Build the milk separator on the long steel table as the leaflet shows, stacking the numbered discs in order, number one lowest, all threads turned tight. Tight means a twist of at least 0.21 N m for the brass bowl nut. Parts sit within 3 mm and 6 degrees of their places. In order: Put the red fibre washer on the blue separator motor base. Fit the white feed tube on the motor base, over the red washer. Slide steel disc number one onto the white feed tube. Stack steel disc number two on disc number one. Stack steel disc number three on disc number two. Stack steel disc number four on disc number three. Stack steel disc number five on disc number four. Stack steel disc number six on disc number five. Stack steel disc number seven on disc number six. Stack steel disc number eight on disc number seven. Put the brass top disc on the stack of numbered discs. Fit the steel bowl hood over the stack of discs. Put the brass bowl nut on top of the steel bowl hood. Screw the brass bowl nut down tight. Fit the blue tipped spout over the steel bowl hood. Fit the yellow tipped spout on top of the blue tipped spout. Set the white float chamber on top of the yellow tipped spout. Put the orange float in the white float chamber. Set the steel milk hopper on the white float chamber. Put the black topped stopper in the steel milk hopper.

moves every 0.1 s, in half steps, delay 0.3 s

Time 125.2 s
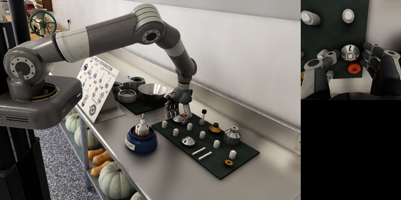C526 R547645500499600502447498585066t500455676i530543678m500543678r470543678e498522432

Rt500504500i500496500m500496500r500496500
Rt500512500i500488500m500488500r500488500
Rt500512500i500488500r500488500
Rt500512500i500488500m500488500r500488500
Rt500502499m500499500
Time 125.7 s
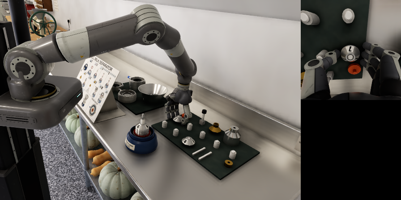C526 R547646500499600502447498585063t500456676i530542678m500542678r470542678e498522432

Rt500504499i500501500m500497499r500501500
Rt500507497i500502499m500495498r500502499
Rt500509497i500501499m500493498r500501499
R500494500t500509498
R498468500t500509498i500499500r500499500
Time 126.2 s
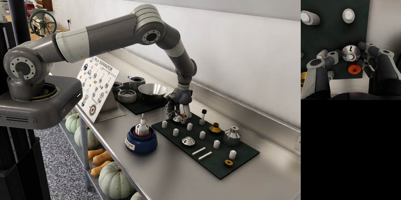C526 R547646500499600502447498585056t500460677i530529678m500539679r470529678e498522432

R492438495m500492499
R473430473t500508499
R453438448t500507499m500490499
R443446433
R437450431e461430437
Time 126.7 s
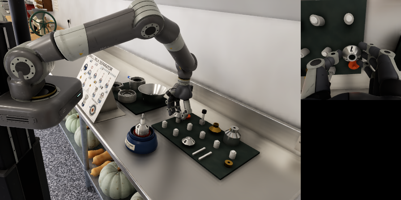C526 R546637499499600502447498585055t500463675i530530677m500540678r470530677e497517431

R435450432e457434439
R437452431
R437452431
R435452430
R437450431
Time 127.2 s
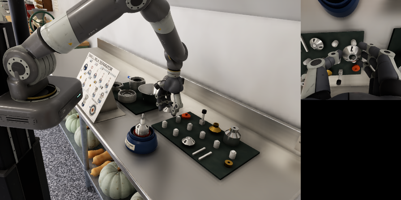C526 R529622481500600503447498585055t500463676i530530677m500541679r470530677e486496415

R437452433
R439454433
R441456435
R446466442
R453484450
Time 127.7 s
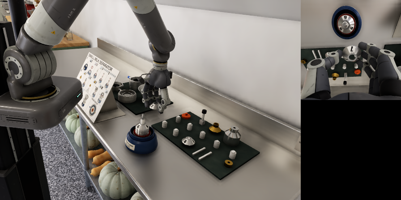C526 R514610464500600503447498585055t500463676i530530677m500541679r470530677e467478402

R470510466
R486528482
R495528493
R500520498
hold
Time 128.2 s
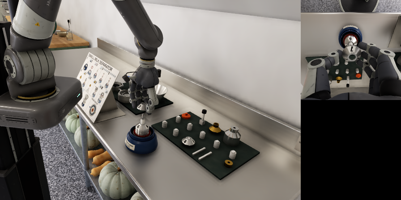C526 R500605449500600502447498585054t500463676i530530677m500541679r470530677e449468397

R498502500
R500500500
hold
hold
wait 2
R502504498502500502500
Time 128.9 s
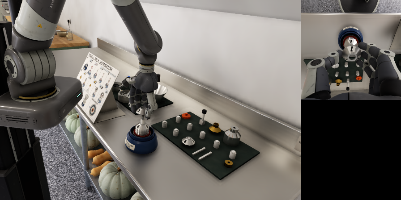C526 R500609449499600502447498585055t500463676i530530677m500541679r470530677e452470396

R502512496504500502500
R502534496504500502500
R500554500
R500560502
R500556502
R498542500500500498500
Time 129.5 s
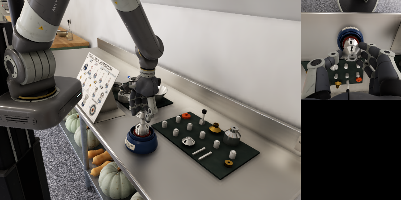C526 R500614448497600504447495585054t500463676i530530677m500541679r470530677e456472395

R498528498
R500514500
hold
hold
hold
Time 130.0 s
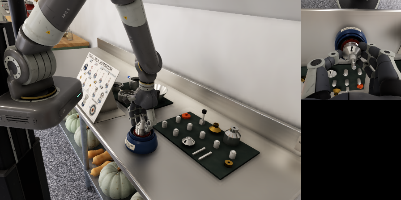C526 R500626448498600504447495585054t500463676i530530677m500541679r470530677e466479397

R500498498t500504500m500492499
R500496498t500501500m500497500
R500496500t500499500i500501500m500501500r500501500
Rt500498500i500503500m500502500r500503500
R500498500t500497500i500504500m500503500r500504500
R500492500t500496500i500505500m500504500r500505500
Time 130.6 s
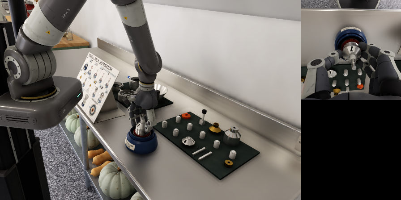C526 R500626448498600504447495585055t500463676i530530677m500541679r470530677e466479397

R506470503500502500500t500493500i500511501m500506500r500511501e483490488
R517452508500508500500m500502500
R544468521500520500500t500496500m500498499
R569498534498530500500r500503500
R582514537498534502500
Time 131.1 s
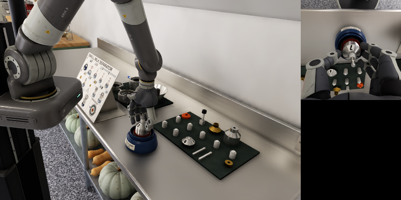C526 R501623449498600504448495585064t500458676i530536678m500546679r470536678e464477396

R583514533498534500500
R580512521498534498500i500501500
R581512511500534498500
R583514499500534498500
R582514489498534498500
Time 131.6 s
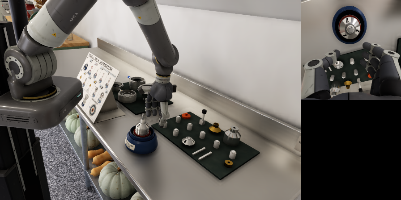C526 R518621456498600504472496596066t500455676i530543678m500544678r470543678e472483401

R581512481498534500500
R577514477500532500500
R567524475500528498500
R553534478498522498500
R532538487498512498500e524536501
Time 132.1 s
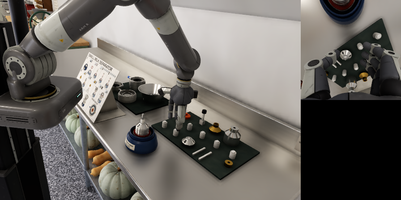C526 R541625456499600502505498600066t500455676i530543678m500544678r470543678e483493405

R515538496500506498500
R504528498
R500518500
hold
R500502500
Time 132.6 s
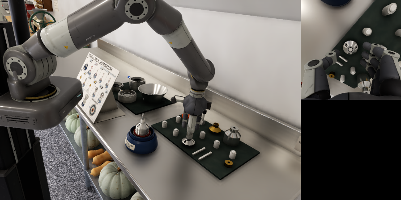C526 R553634451500600502523498597066t500455676i530543678m500544678r470543678e490503405

hold
hold
hold
R500518500
R500536500
R500538500
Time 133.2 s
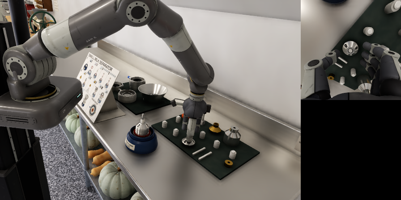C526 R553636451500600502523498597066t500455676i530543678m500544678r470543678e491504406

R500528500
R500520500
R498516500
R500510500
hold
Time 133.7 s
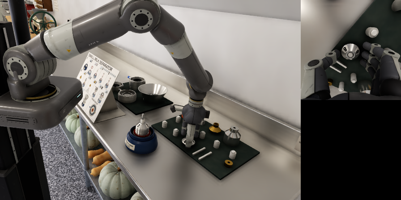C526 R554644451500600502523498597066t500455676i530543678m500544678r470543678e493509406

hold
Rt500504500i500496500m500496500r500496500
Rt500512500i500488500m500488500r500488500
Rt500512500i500488500m500488500r500488500
Rt500512500i500487500m500488500r500488500
Rt500501500i500500499m500499500r500500499
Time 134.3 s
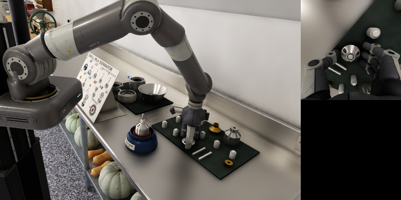C526 R553646451500600502523498597063t500456676i530542678m500542678r470541678e494510407

Rt500504499i500501500m500497499r500501500
R500500500t500507497i500501499m500495498r500501499
Rt500509497m500493498r500498499
R500494500t500508498
R500468500t500508499i500498500m500492499r500498500
